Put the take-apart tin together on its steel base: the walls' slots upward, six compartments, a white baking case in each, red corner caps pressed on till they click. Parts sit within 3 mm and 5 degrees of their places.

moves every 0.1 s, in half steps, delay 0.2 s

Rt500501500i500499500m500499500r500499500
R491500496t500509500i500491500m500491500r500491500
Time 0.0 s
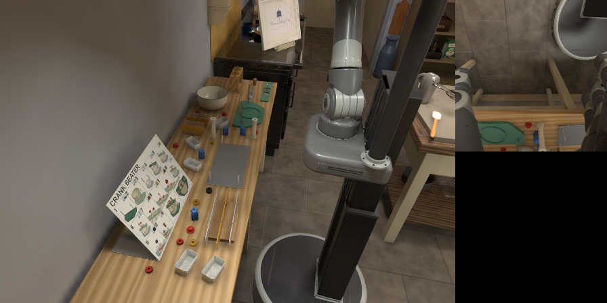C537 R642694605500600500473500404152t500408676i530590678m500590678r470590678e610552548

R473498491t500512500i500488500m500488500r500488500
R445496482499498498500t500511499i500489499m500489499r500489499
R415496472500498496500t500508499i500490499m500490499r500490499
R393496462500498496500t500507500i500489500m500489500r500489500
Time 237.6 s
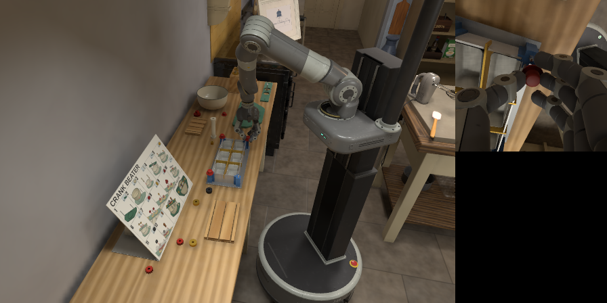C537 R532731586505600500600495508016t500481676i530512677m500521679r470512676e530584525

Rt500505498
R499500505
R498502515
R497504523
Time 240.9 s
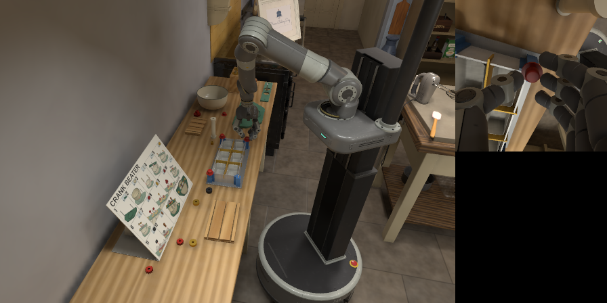C537 R531730592504600501600496508030t500473675i530523677m500527678r470523677e530583528

R432440561502500499500
R419454575504500500500i500501500
R414462581
R418472585503500501500
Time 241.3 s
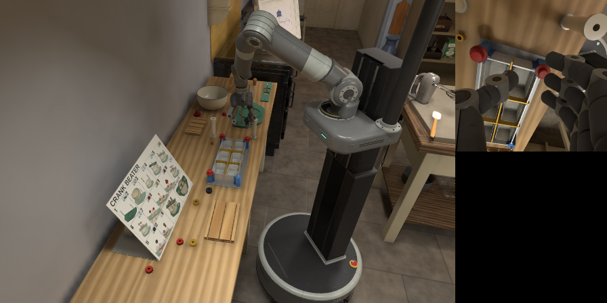C537 R519715602504600502600496508034t500471675i530527678m500528678r470527678e531582528

R424480591503500501500
R435492601504500502500
R450506610504500502500
R469522615504500502500
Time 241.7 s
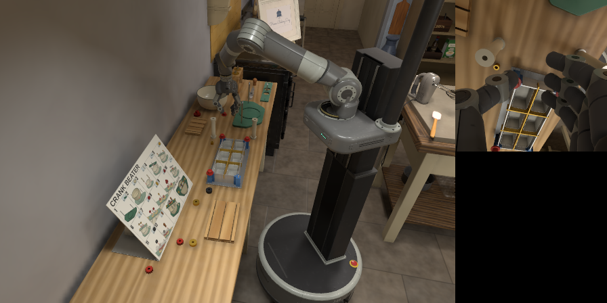C537 R502709621505600504600495508034t500470675i530527678m500528678r470527678e527592540

R486534616504500502500
R502542614504500502500
R512550612505500504500
R516556610
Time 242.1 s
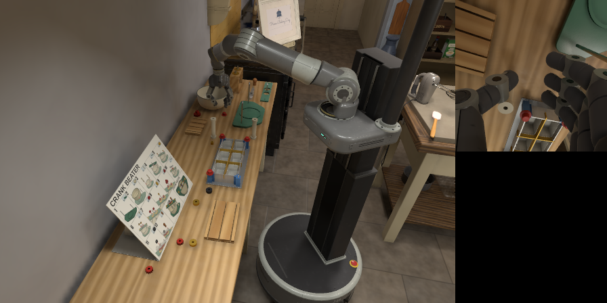C537 R496714647505600506600494507034t500470675i530527678m500528678r470527678e527608561

R516560607504498502500
R516570591504498502500
R512582565505500504500
R507576538
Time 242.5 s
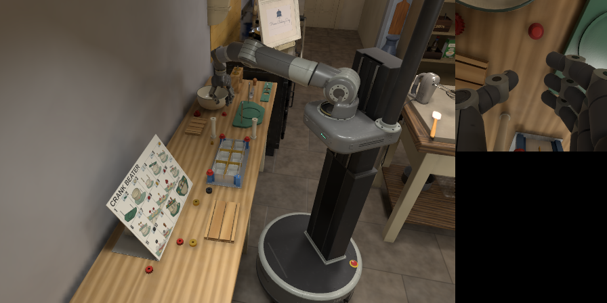C537 R499726670505600507600494508034t500470675i530527678m500528678r470527678e535626582

R502554518
R499530505
hold
hold
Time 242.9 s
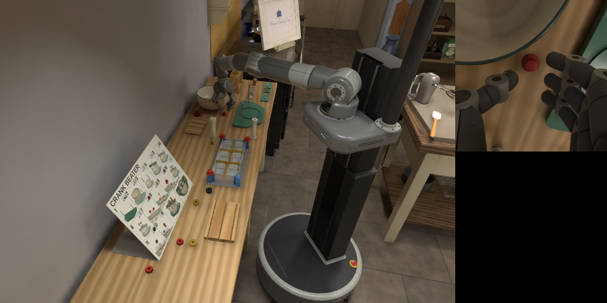C537 R501740678504600509600495507034t500470675i530527678m500528678r470527678e540638589

hold
hold
R501510502
R501520502
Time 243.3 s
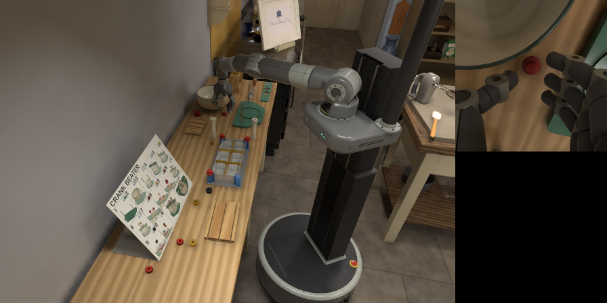C537 R500741678503600509600496507034t500470675i530527678m500528678r470527678e540638589

R502530503
R501532506
R502530503
R500522500
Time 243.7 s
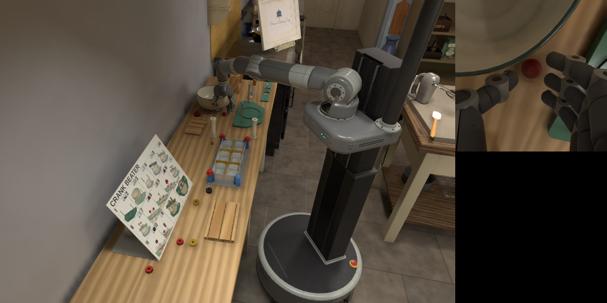C537 R501746678504600509600496507034t500470675i530527678m500528678r470527678e542643591

R500512500
hold
R500502500
Rt500503500i500496500m500496500r500497500
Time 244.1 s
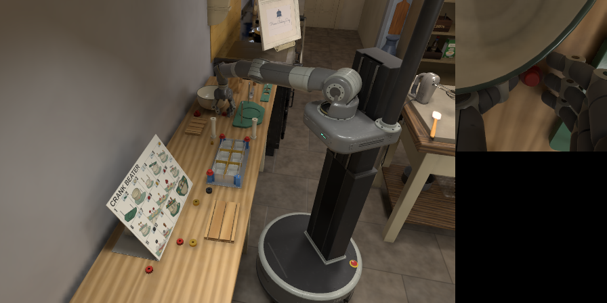C537 R501750679503600509600496508034t500470675i530527678m500528678r470527678e544646592

Rt500511500i500489500m500489500r500489500
R501502502i500489500m500489500
Rt500507498i500496499m500497499r500496499
R500502500t500515494i500493497m500493497r500492497
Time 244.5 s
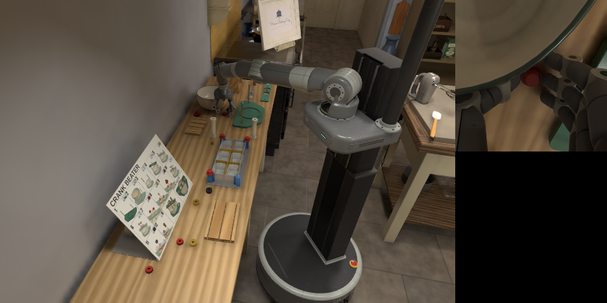C537 R501750679503600509600496508020t500477676i530520678m500521678r470521678e544646592

R498502497t500521491i500491496m500488496r500491497
Rt500518492m500487496r500491497
Rt500515494i500493498m500484495r500494498
R501502502i500496499m500480494r500496499
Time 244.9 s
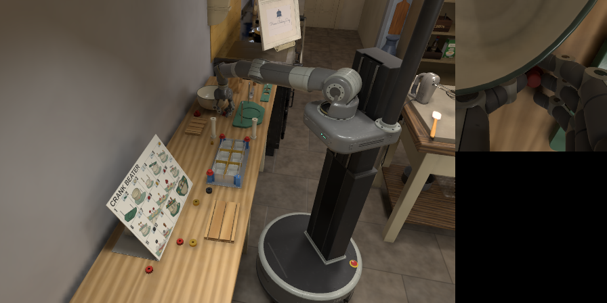C537 R501750678503600509600496508015t500485673i530511675m500524679r470512675e543646592

Rm500480493
R503502501t500513495
R502498499t500512495
R502484499
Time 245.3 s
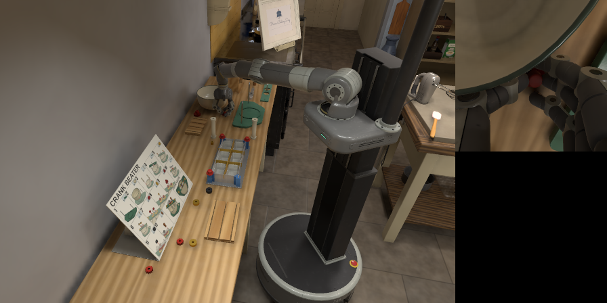C537 R501750679503600509600496508015t500485673i530507674m500524678r470508674e544646592

R502464499t500511496i500500501m500481494
R501426497t500510497i500501501r500501501
R500398493
R499380494t500510497e476420472
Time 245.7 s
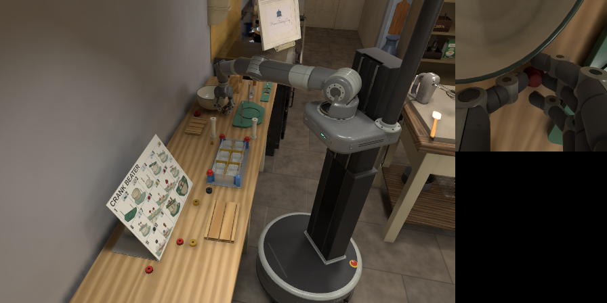C537 R501742678503600509600496507016t500484674i530508674m500524679r470508674e540638589

R501380490499500498500t500509497i500501501m500484496
R505404466499498498500t500508497m500486496r500501501
R508436436t500506498i500502501r500502501
R508466406499496498500t500504499i500502501m500487496r500503501
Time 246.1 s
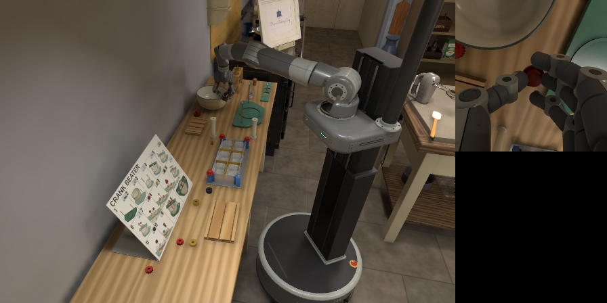C537 R502718675503600510600496508016t500484675i530509675m500523679r470509675e535618581

R510488390499494498500t500502499i500503501m500488496r500503501
R514500381499494498500t500501499i500503501m500489496r500503501
R517500377499494498500t500502499i500503501m500490497
R515500371499494498500m500489497
